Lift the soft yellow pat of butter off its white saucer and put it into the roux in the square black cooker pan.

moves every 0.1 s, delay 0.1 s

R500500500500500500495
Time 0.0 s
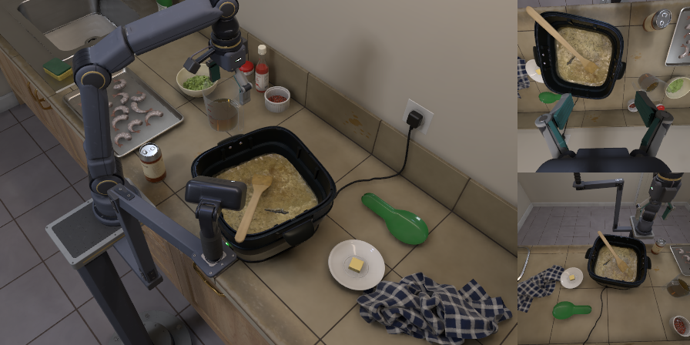C550 R483682467500600500433500574096e416650448

R505503496500496499500
R513507491499490499489
R523513483498485498500
R532518476498483497485
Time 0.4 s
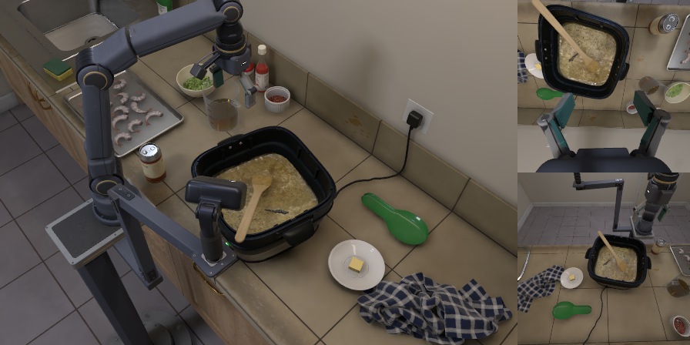C550 R489685463502600499424502565087e418650448

R537521473498481497500
R538522471498480497492
R538523471497479497500
R539523471496477497488
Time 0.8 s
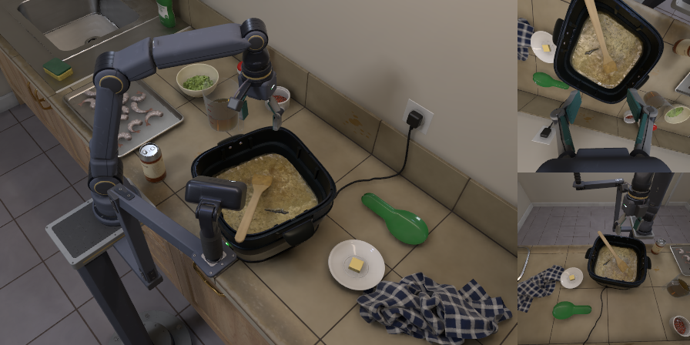C550 R503693452505600497410506543072e426652447

R539524471496476497500
R538525472496476497489
R537526473495476497500
R537526473495475497491
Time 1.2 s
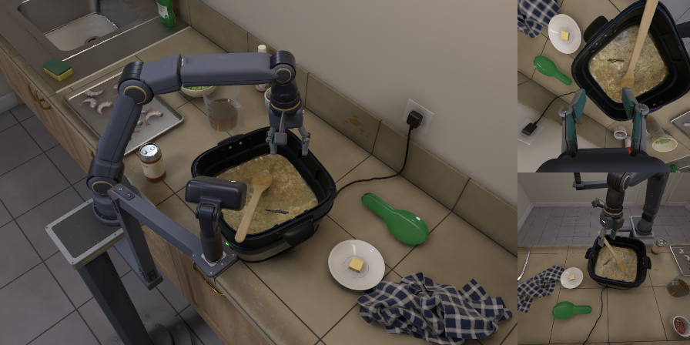C550 R521706438511599494401511502057e441658444

R537527473495475497500
R537529473494475497494
R536530474493475498500
R535531476494476498500
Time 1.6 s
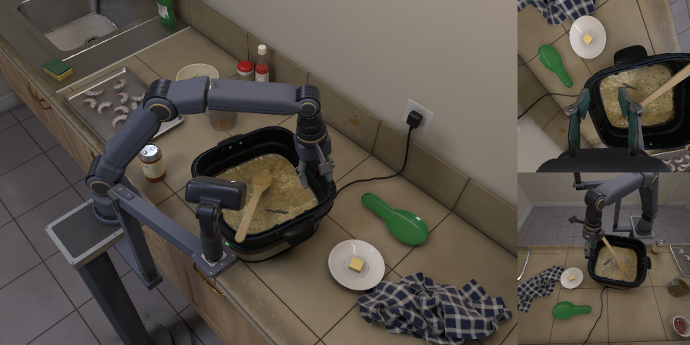C550 R537718426516598490407512464048e454667439

R533533476494476498500
R532535477493477498500
R530538479493478498500
R528540480494479498500
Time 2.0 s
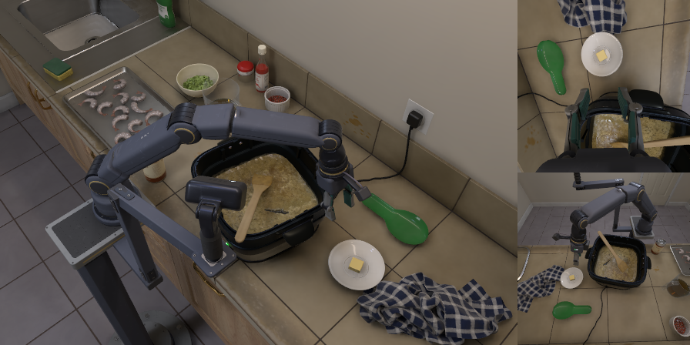C550 R549732416521597488423509437048e462675434

R526542482494481499500
R523545485494483499500
R518546489495485499500
R512545492496488499500
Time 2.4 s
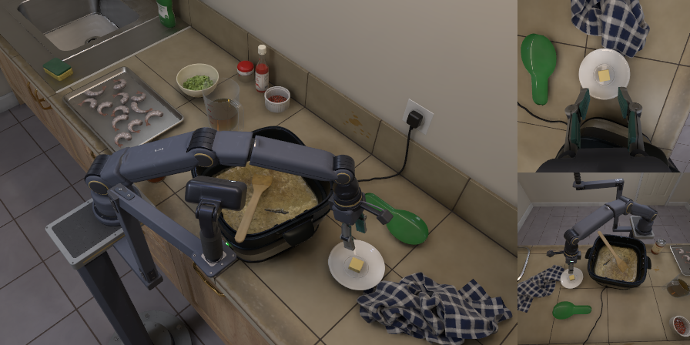C550 R560751409525596486444503417048e471689429

R507538495497493499500
R503527498
R502515500
hold
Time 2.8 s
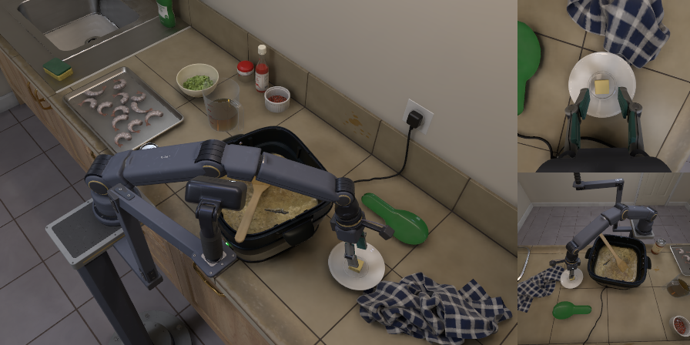C550 R562766407526595485452500412048e475696427

hold
hold
hold
R502508501500499500500
R503517502
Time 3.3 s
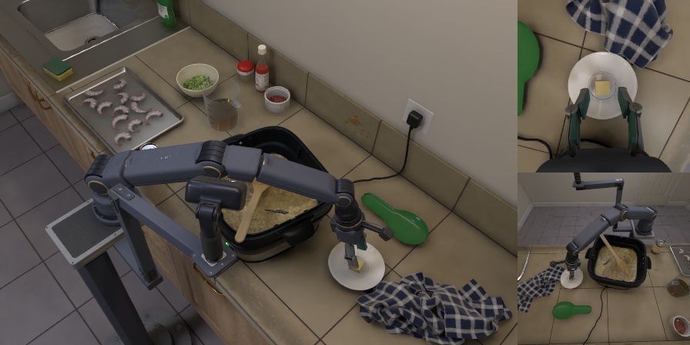C550 R562766407527595485452500413048e475697427

R503521502
R502520501
R501516500
R500511500
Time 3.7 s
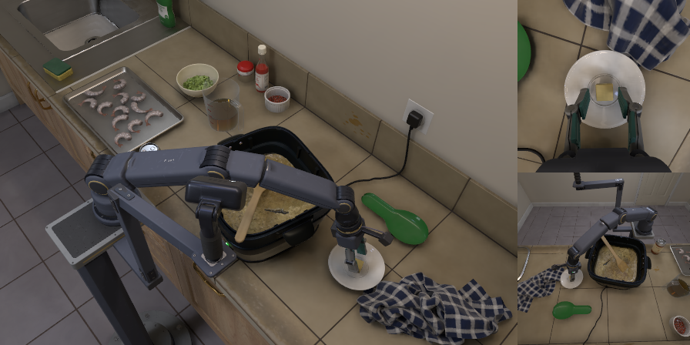C550 R564774407527595485452500412048e477701427

R500505500
hold
hold
R500500500500499500482
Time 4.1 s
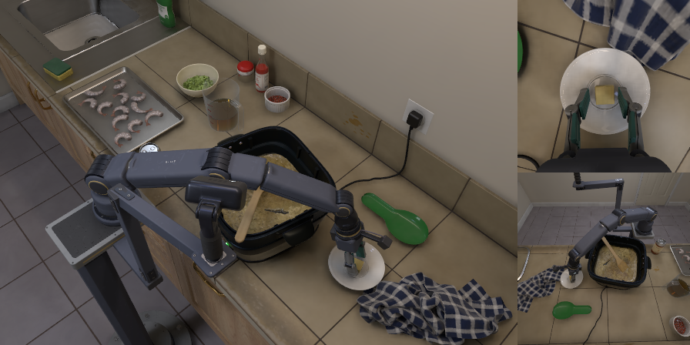C550 R564777407527595485452500412048e477703427

hold
hold
hold
hold
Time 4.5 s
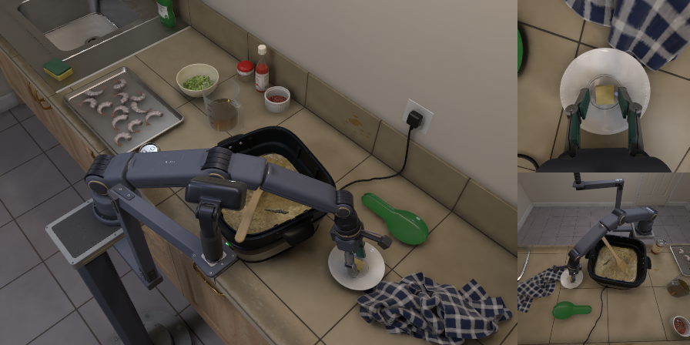C550 R564777407527595485453500412046e477702427

hold
hold
hold
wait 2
R500495500
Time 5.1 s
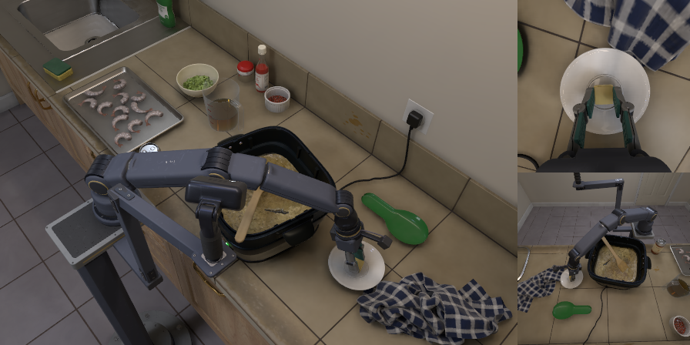C550 R564777407527595485453500412030e477702427

R500488500
R500480500
R500476500
R500478500
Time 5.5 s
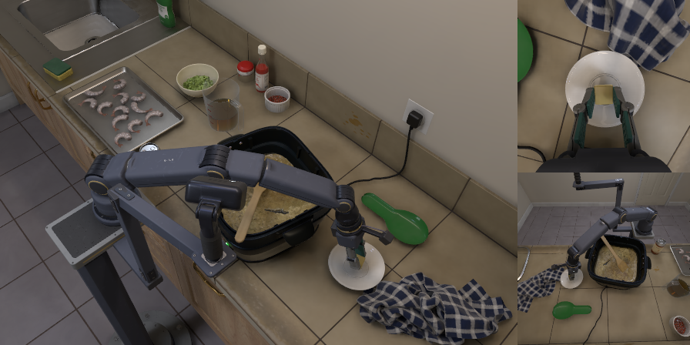C550 R564771407527595485453500412030e477700427

R500483500
R500490500
hold
hold
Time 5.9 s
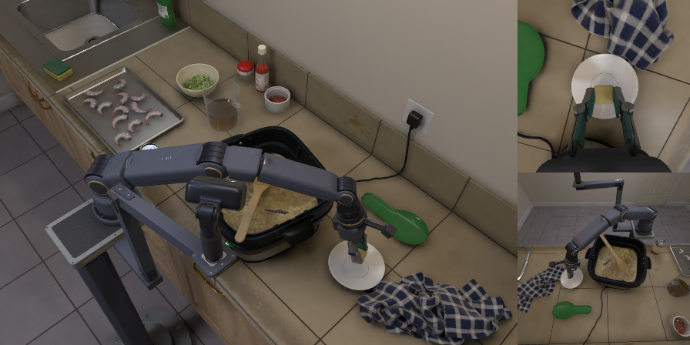C550 R564765407527595485453500412030e476698427

hold
R497490500
R494477501
R490463504
R485455507
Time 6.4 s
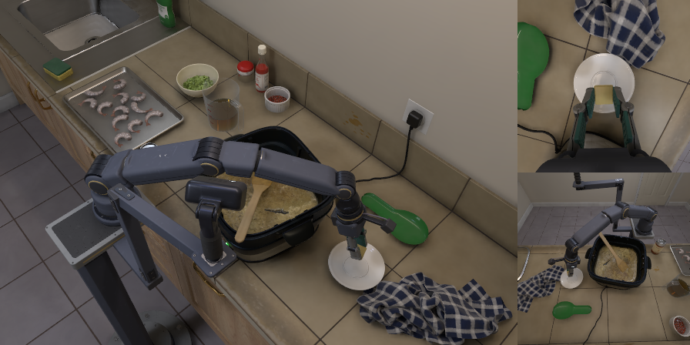C550 R562758408527595485453500412030e474694428

R481451511
R478453514
R474458519
R469463523
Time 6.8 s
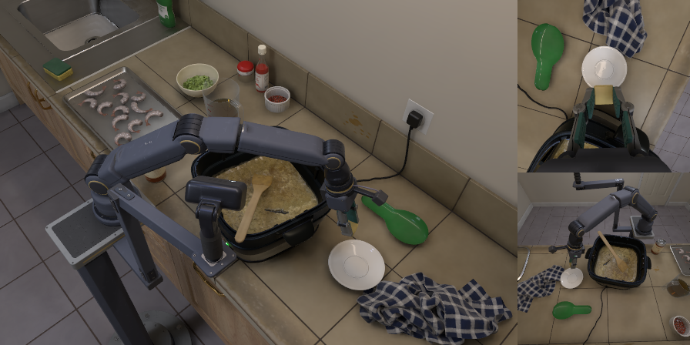C550 R553737413527595485453500412030e465679430

R466472528
R463483532
R462498534
R464512535
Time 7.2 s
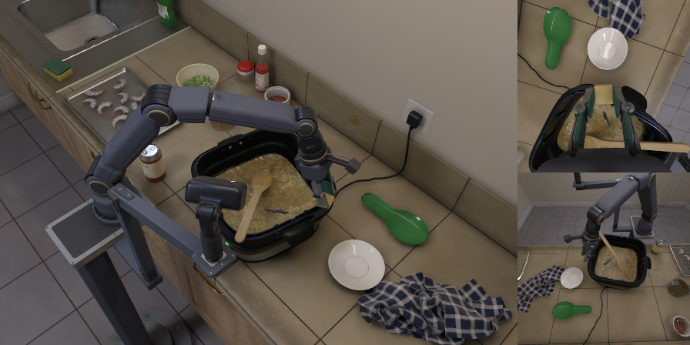C550 R538727426528595485453500412030e450664437

R469526531
R474537526
R480542520
R487543513
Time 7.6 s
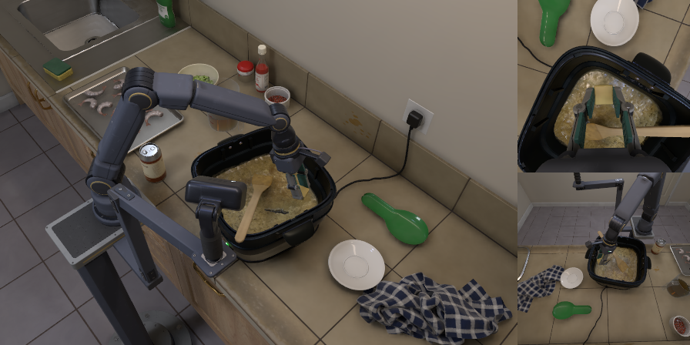C550 R524742440527595485453500412030e440658443

R492538508
R496531504
R498523502
R499515500500500500517
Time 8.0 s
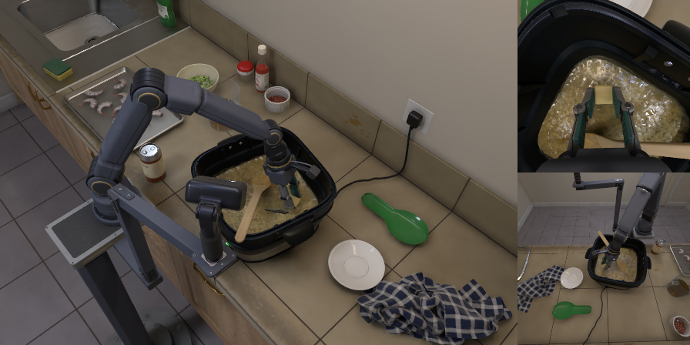C550 R522756442527595485453500412030e445660444

R500508500
hold
hold
hold
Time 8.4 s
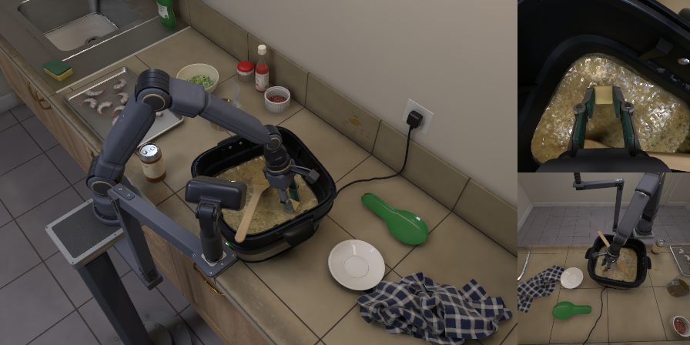C550 R522758442527595485453500412030e446661444

hold
hold
hold
hold
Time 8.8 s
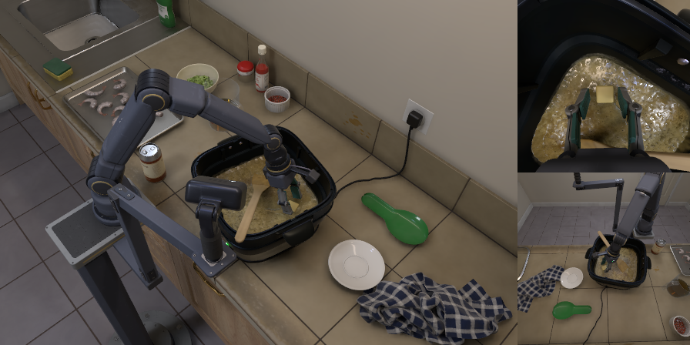C550 R522758442527595485453500412047e446661444

hold
R500495500
R500488500
R500482500
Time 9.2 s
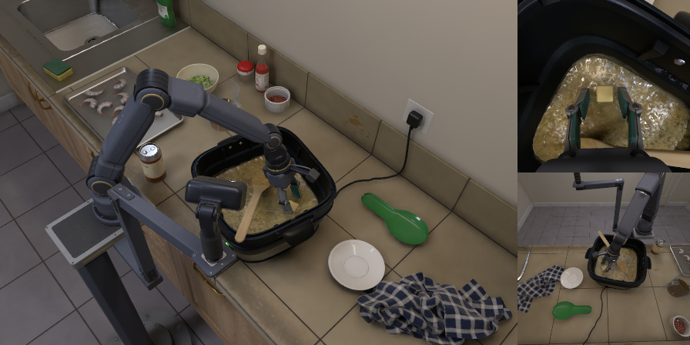C550 R522756442527595485453500412047e445661444

R500478500500500500506
R500472500
R500466500500500500531
R500459500
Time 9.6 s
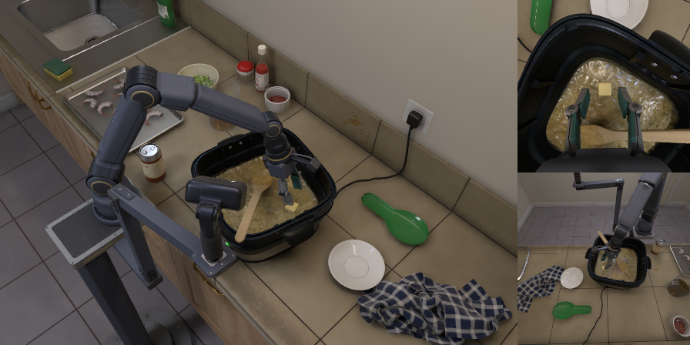C550 R522745442527595485453500412047e441658444

R500454500500500500540
R500452500500500500540
R500454500500500500540
R500463500500500500533
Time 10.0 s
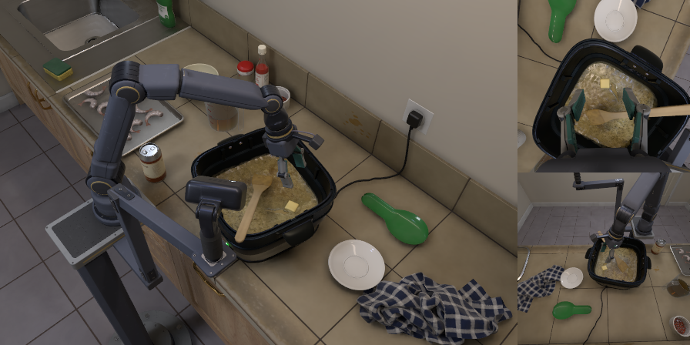C550 R522725442528595485453500412067e434655443

R500475500
R500488500
R501497500
R501500500
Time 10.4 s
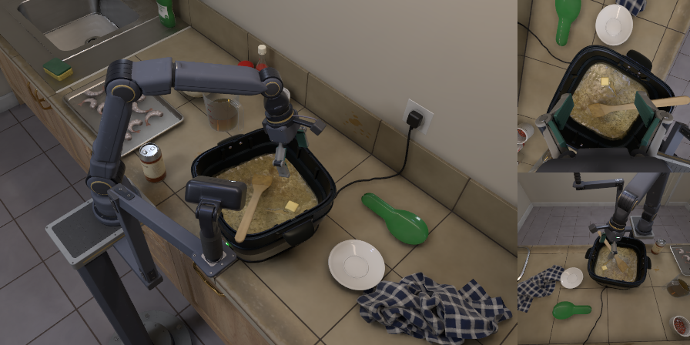C550 R522716442528595485453500412096e432654443

hold
hold
hold
hold
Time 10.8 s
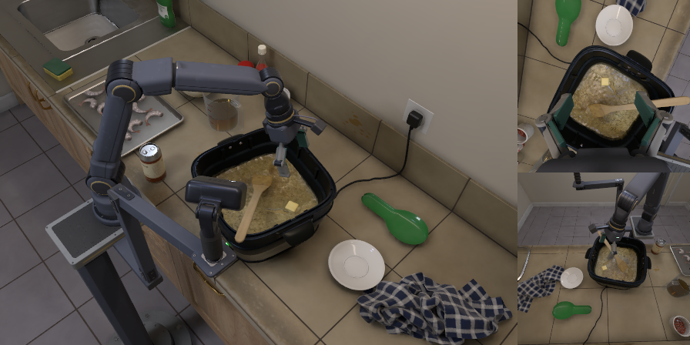C550 R522716442528595485453500412096e432654443

hold
hold
hold
hold
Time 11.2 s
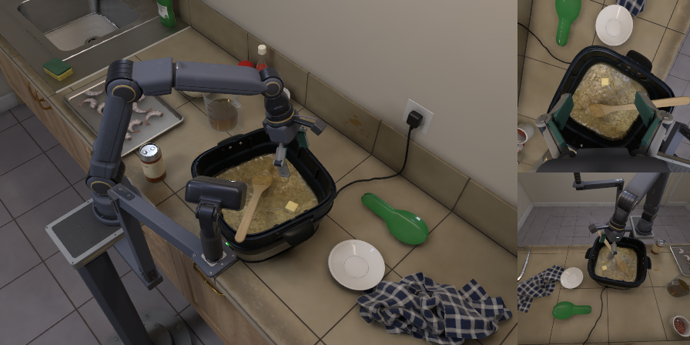C550 R522716442528595485453500412096e432654443

hold
hold
hold
hold
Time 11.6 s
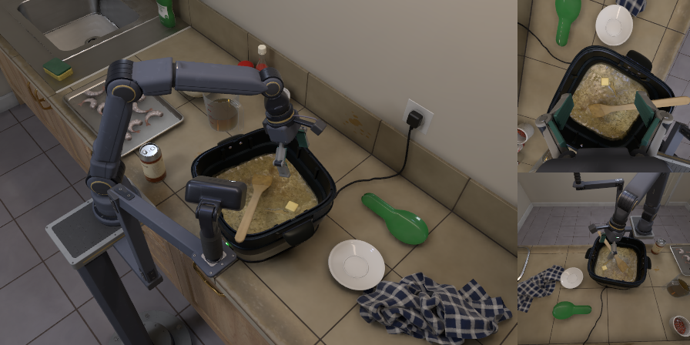C550 R522716442528595485453500412096e432654443

hold
hold
hold
hold
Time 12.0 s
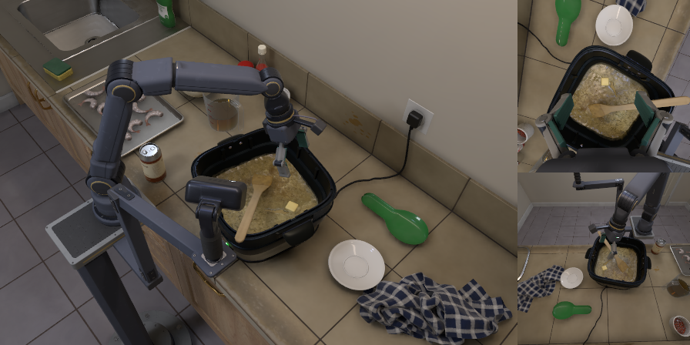C550 R522716442528595485453500412096e432654443

done
